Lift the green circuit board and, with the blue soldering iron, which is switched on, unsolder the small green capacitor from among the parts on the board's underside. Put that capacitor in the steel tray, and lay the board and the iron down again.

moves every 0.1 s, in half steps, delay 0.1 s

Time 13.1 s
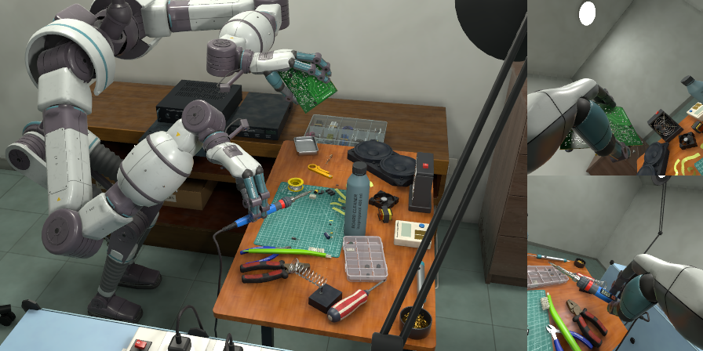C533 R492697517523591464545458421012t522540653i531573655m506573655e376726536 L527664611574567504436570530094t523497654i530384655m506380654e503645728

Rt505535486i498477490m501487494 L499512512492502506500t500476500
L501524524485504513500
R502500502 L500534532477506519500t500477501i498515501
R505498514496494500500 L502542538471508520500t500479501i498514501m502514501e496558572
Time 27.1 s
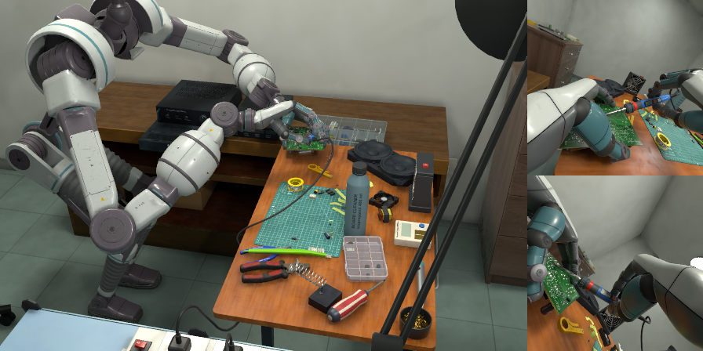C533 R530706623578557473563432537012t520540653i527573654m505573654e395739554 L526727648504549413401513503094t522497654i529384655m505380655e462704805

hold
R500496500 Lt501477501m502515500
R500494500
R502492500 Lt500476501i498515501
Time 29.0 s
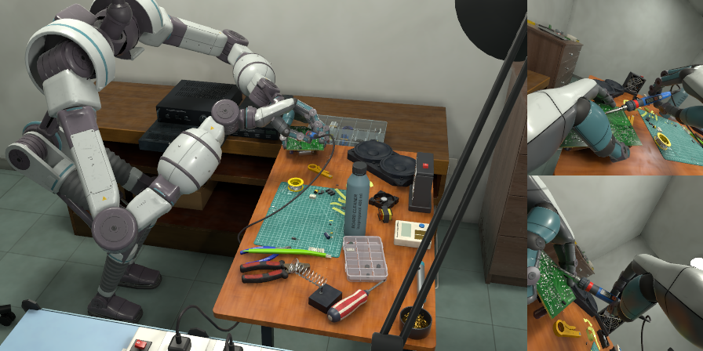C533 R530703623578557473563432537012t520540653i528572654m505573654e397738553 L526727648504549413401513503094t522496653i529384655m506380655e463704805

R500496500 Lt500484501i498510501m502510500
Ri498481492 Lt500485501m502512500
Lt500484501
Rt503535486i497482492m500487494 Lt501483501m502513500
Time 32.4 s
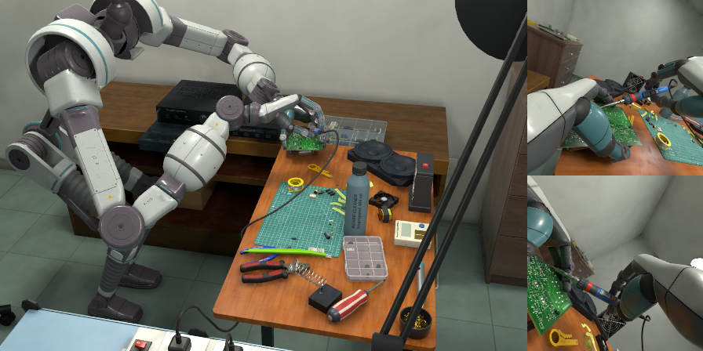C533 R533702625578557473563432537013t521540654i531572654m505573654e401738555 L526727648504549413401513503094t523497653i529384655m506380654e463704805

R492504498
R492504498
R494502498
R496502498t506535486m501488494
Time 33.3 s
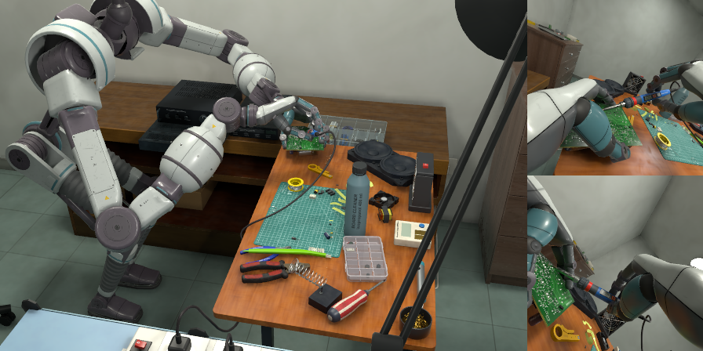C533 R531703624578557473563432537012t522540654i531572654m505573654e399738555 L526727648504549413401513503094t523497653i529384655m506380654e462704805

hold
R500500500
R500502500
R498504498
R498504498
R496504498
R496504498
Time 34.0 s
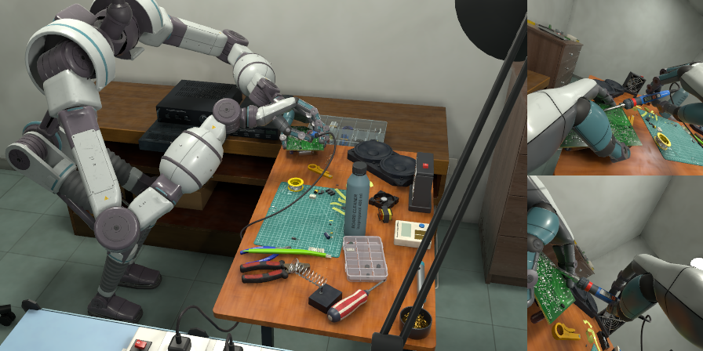C533 R531704624578557473563432537012t522540654i531572654m505573654e398738555 L526727648504549413401513503094t523497653i529384655m506380654e462704805

R494504498
R494504498
Re496494494
hold
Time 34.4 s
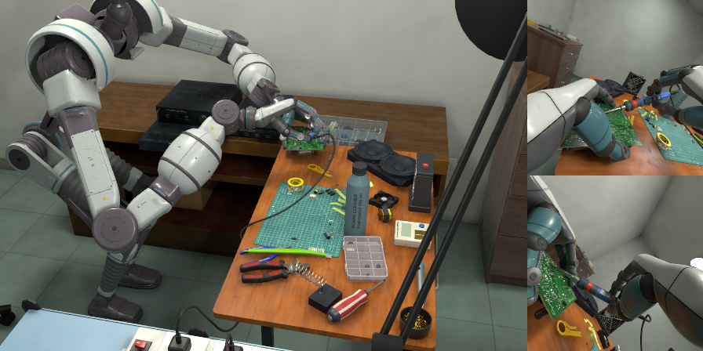C533 R530705624578557473563432537012t522540654i531572655m505573654e396738554 L526727648504549413401513503094t523497653i529384655m506380654e462704805

hold
R500502500 Lt499483501i499510501m502513501
hold
hold
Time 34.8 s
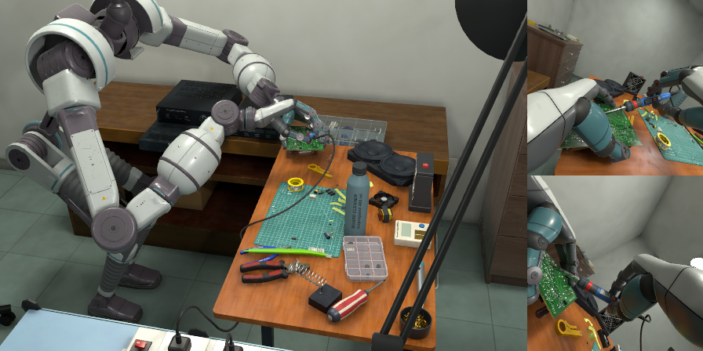C533 R530705624578557473563432537012t522540654i531572655m505573654e396738554 L526727648504549413401513503095t522497653i529384655m506380655e462704805

Lt500481501i499511501
Lt501479501i499512501m502514500
Lt501478501i498513501m502515500
hold
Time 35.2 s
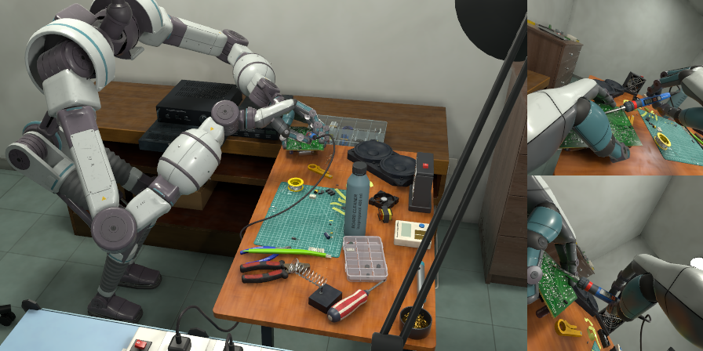C533 R530705624578557473563432537012t522540654i531572655m505573654e396738554 L526727648504549413401513503094t522497653i530385655m506380655e462704805

hold
hold
hold
hold
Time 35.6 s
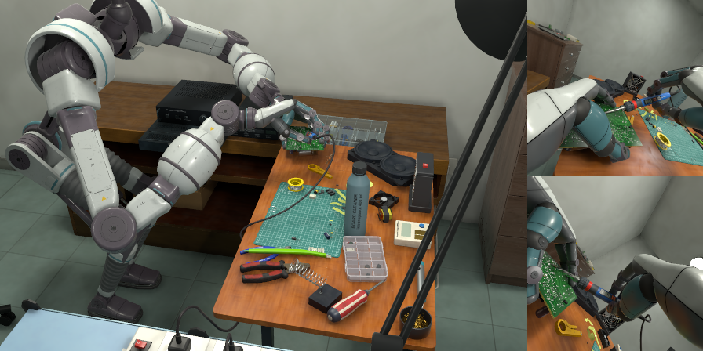C533 R530705624578557473563432537012t522540654i531572655m505573654e396738554 L526727648504549413401513503094t522497653i529385655m506380655e462704805

hold
hold
hold
hold
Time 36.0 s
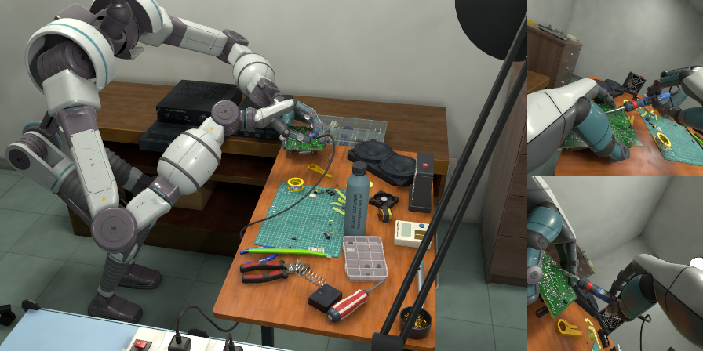C533 R530705624578557473563432537012t522540654i531572655m505573654e396738554 L526727648504549413401513503094t522497653i529385655m506380655e462704805

hold
hold
hold
hold
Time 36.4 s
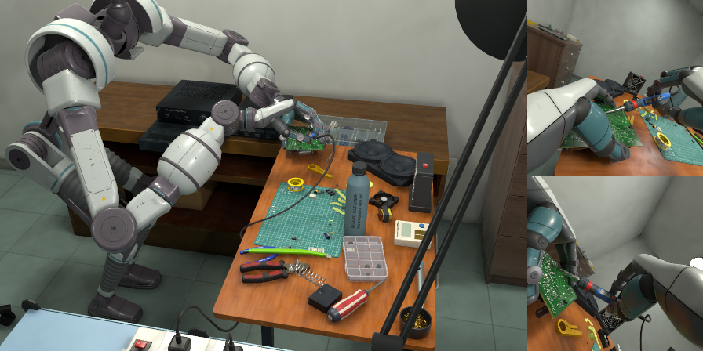C533 R530705624578557473563432537012t522540654i531572655m505573654e396738554 L526727648504549413401513503094t522497653i529385655m506380655e462704805

hold
hold
Rt506535486i498477490
Lt502478501
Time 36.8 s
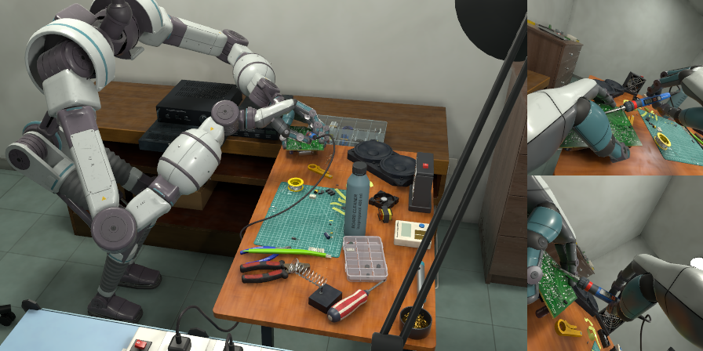C533 R530705624578557473563432537012t522540654i531572655m505573654e396738554 L526727648504549413401513503094t522497653i529385655m506380655e462704805

hold
Rm502490496
hold
hold
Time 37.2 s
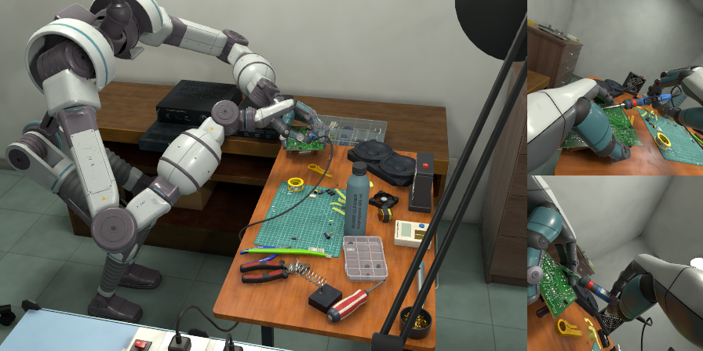C533 R530705624578557473563432537012t522540654i528573654m506572654e396738554 L526727648504549413401513503094t523497654i529385655m506380655e462704805

hold
hold
hold
R501488490
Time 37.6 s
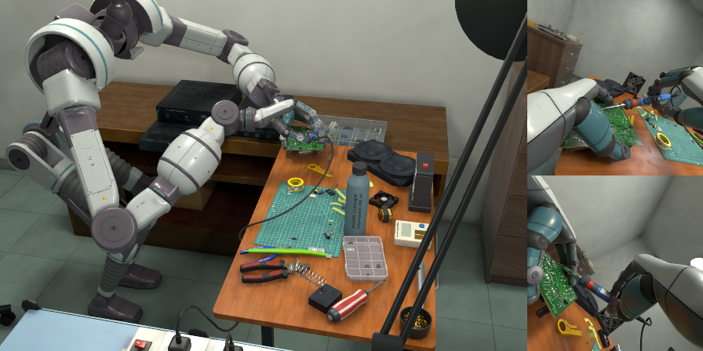C533 R530705624578557473563432537012t522540654i528573654m506572654e396738554 L526727648504549413401513503094t523497654i529385655m506380655e462704805

R501474476
R503458448
R504450426t504535486
R501450408504504500500
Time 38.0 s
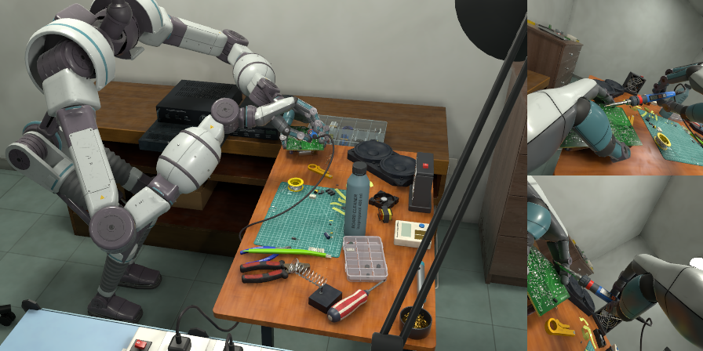C533 R531699616578557473563432537012t522540654i528573654m506572654e396732546 L526727648504549413401513503094t523497654i529385655m506380655e462704805

R494458401508510502500e471454446
R482472399512518503500e462470460
R472484398514526501500e455490475
R464498402518532501500e452508491
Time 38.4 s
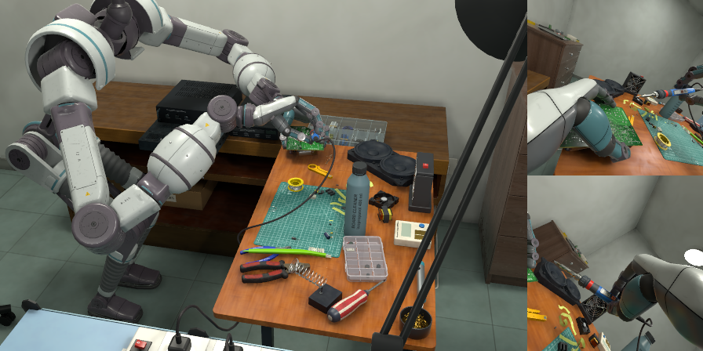C533 R528692596574560470567431527012t522540654i528573654m506572654e388725538 L526727648504549413401513503094t523497654i529385655m506380655e462704805

R461504406520534501500e456514499 L500496500
R459508405520536501500e458514504 L500484500
R459510405520536503500 L500470496
R459508405520536503500 L497456478e525482485
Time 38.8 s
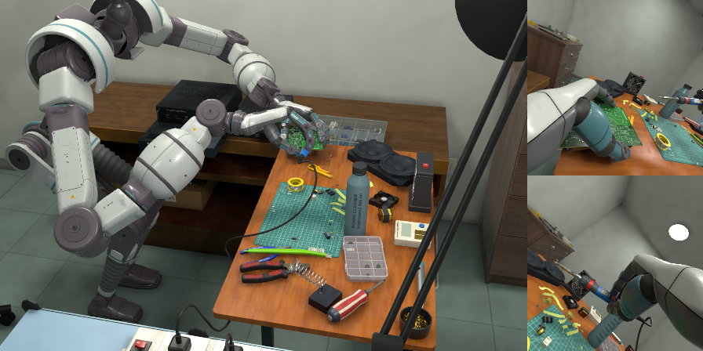C533 R520693576566565463571429501012t522540654i528573654m506572654e379727537 L526725648504549413401513503094t523497654i529385655m506380655e463703805

R459508405522536503500 L495454452e538492464
R462510404522536503500 L493466421500498502500e546514435
R462510402520536503500 L492486403e545534413
R460508403520536503500 L488498395500496500500e542542400
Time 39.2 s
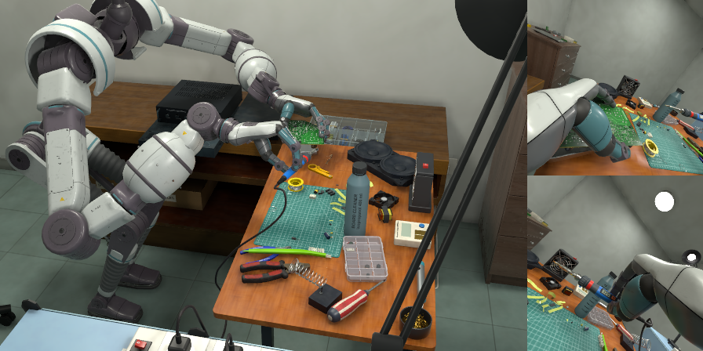C533 R512695556556573460569433474012t522540654i528573654m506572654e373728537 L525717637504549413401512502094t523497654i529385655m506380655e472705794

R460508403520536503500 L490500393e538542396
R460508403520536503500t503535486m500491496 L488498393498496500500e532538394
R460510401520536503500 L488500393e528536393
R462508402520536501500 L488500395500496500500e524532391
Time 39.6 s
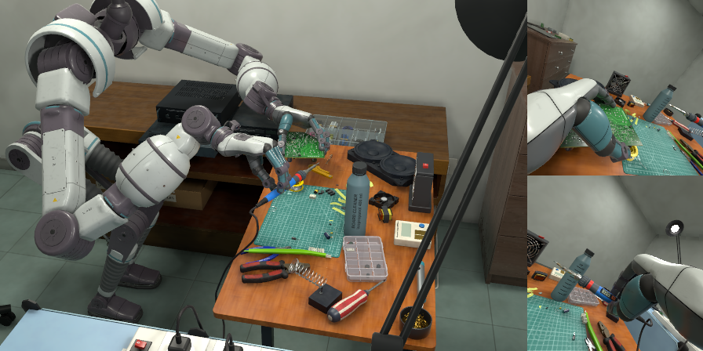C533 R502697534543581459559441446012t522540654i528573654m506572654e369729537 L523717612505548412401512500094t523497654i529385655m506380655e479712773

R462510402522536503500 L488500395500496500500e521528389
R460508401522536503500 L488500393e517524389
R460508401520536503500 L490500393500496500500e513520389
R462512402520536503500 L490500395t500478501e509518388
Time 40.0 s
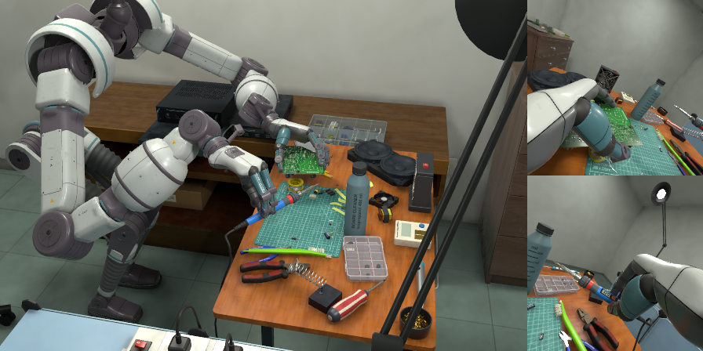C533 R495699517534587463546450427012t522540654i528573654m505572654e370729537 L521717593507548412401511499094t523497654i529385655m506380655e483717750

R466516404522534505500 L490498395500496500500e502514390
R479530417525530510500 L488500395498496500500e498510390
R494546432527524514500 L488500395498496500500e496506390
R517568455529514520500 L490504397e492504393
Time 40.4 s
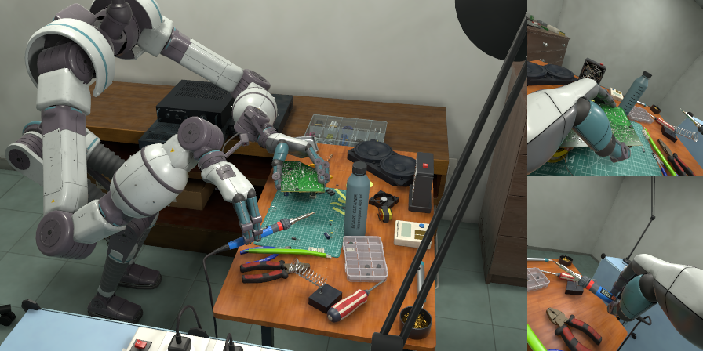C533 R489704499522593472531466411012t522540654i528573654m505572654e375728537 L519717572509547412401511496094t523497654i529385655m506380655e483719728

R532582474531506522500 L492508401500496500500e486504399
R541586484529504522500 L493526421t499477500e481510421
R539584484527502520500 L493548446e475520446
R533570484519500515500 L498560474e475528477
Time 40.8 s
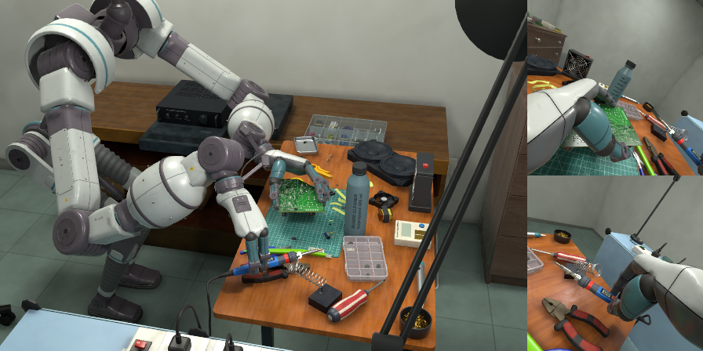C533 R494720494506599492529491405012t522540654i528573654m505572654e386727539 L517721553510548413401511495094t523497653i529385655m506380655e479721711

R525554481511500511500 L498558492t500479501e478526495
R513538489 L500546502t500481501i499512500m502513500e486522503
R504522494 L500528502t500482501i499511500m502512500e492512504
R500512500 Lm502513500
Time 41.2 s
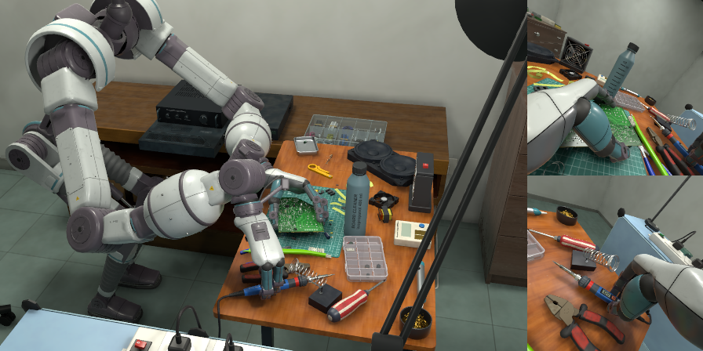C533 R498731491499600500529500404012t521540654i528573654m505572654e390728540 L517731551510547412401511494094t522497653i529385655m506380655e476725710

Lt500482501i499510501
L500500502500500502500t500483501
Lt500485501i498509501m501512500
hold
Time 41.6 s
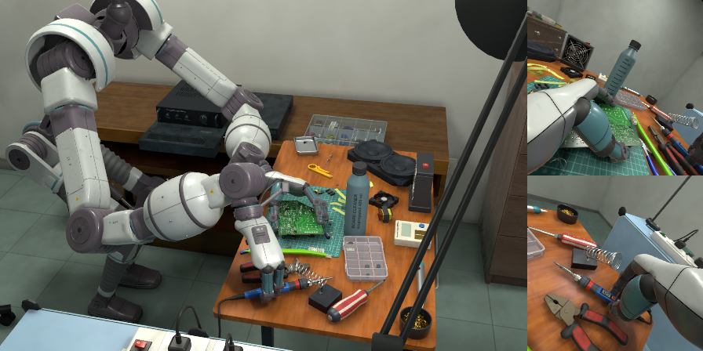C533 R499732491500600500529500404012t521540654i528573654m505572654e389728541 L517732551510547412401510494094t522497653i530385655m506380655e476725710

Lt501484501
Rt502535486i501476489 Lt501483501
hold
hold
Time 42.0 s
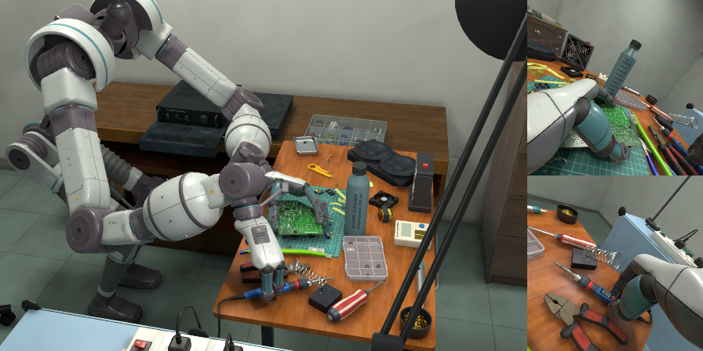C533 R498732491500600500529500404012t521540654i529572654m505573654e389728541 L517732551510547412401510494094t523497653i529385655m506380655e476725710

hold
Rt504535486i499478490
hold
hold
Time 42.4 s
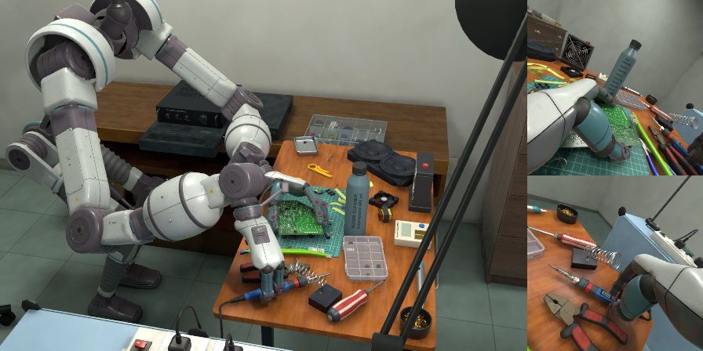C533 R498732491500600500529500404012t520540654i528572654m505573654e389728541 L517732551510547412401510494094t523497653i529385655m506380655e476725710

hold
Ri502476489
hold
Ri500477490
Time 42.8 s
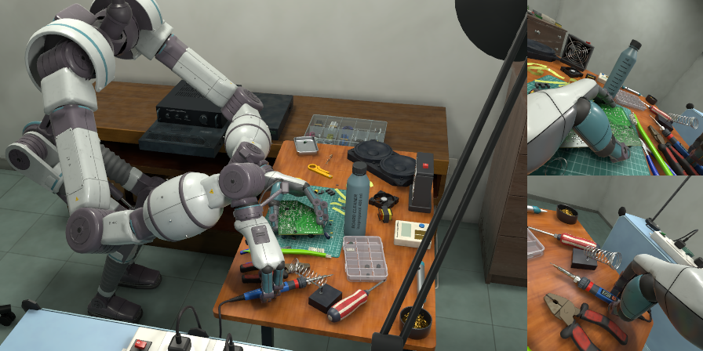C533 R498732491500600500529500404012t520540654i531572654m506573654e389728541 L517732551510547412401510494094t523497653i529385655m506380655e476725710

Ri497480491
hold
Rt506535486i501477490
hold
